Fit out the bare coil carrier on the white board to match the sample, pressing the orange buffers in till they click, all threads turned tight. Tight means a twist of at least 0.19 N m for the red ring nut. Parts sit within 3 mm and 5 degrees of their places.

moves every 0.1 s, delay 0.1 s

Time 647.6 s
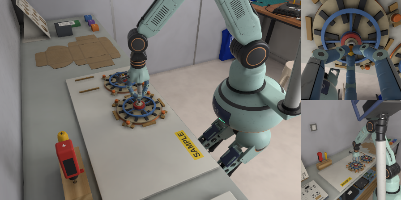C537 R486650450498600500484500599008t500489646i511506646m489506646e548526457

R500506500
R500506500
R500507500
R500506500
R500505500t500503499i495498498m504498498
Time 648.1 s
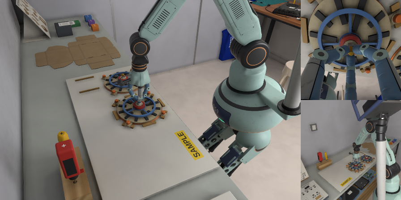C537 R486653451496600501484499599008t500489646i511506646m489506646e547526457

Rt500501499i498499499m501499499
Rt500499500i501501500m499501500
Rt500497500i503502500m497502500
Rt500496500i504502500m497502500
hold
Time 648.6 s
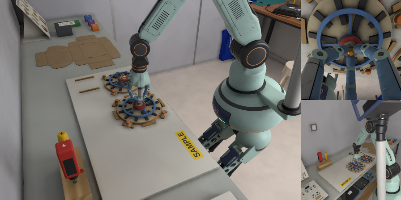C537 R486654451496600501484499599012t500486646i513507646m487507646e546527457

Rt500497500m498501500
hold
Rt500497500i502501500m498502500
R500496500
R500492500
R500494500
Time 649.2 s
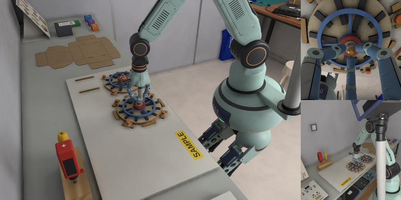C537 R486653451496600501484499599021t500481646i516509646m484510646e546527457

R500498500m499500500
hold
hold
R500490500t500487500i511506500m489506500
R501479500499500499500t500476500i521512500m480512500
R504468500
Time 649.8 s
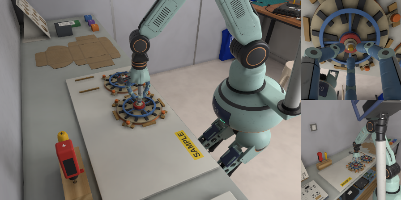C537 R486649451496600501484499599033t500474646i521512647m479512646e548525457

R508460501500500499500
R518453503t500496500
R529453505500500498500m498501500
R540461507
R546472508
